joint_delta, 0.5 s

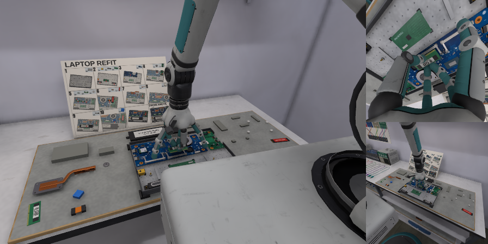R joints -10 45 109 0 27 5, 535 81 64, -3 -1 -100, 100 8 -3, 15, tips 0 -16 146, 89 -29 145, 8 13 146, -8 12 146, -90 -29 145. Torso joints 778. Base. Camera -2 248 501, 81 -27 -52, -29 -96 5

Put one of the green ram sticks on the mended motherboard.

R494509495506494502485t500508496i500500500m498495497r502494497l499501500 B500500500
